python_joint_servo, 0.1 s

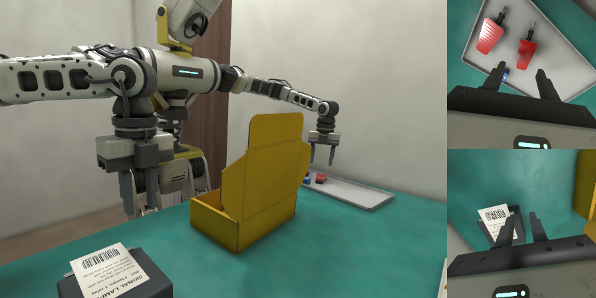R joints 56 66 -60 114 78 -94 44, 387 -298 946, -1 1 -100, 0 100 1, 30. L joints 53 80 -68 96 83 -76 -58, 382 456 892, 0 0 -100, 96 28 0, 58. Torso joints 453. Base. Camera 752 -455 1129, -70 68 -22, 69 72 3
right.servo_j([0.984, 1.154, -1.055, 1.994, 1.366, -1.632, 0.775])
right.gripper.move(0.030)
left.servo_j([0.929, 1.404, -1.193, 1.682, 1.444, -1.329, -1.017])
left.gripper.move(0.058)
torso.move(0.453)
base.move(0.000, 0.000, 0.000)

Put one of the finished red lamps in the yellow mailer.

left.servo_j([0.914, 1.395, -1.202, 1.653, 1.429, -1.307, -1.085])
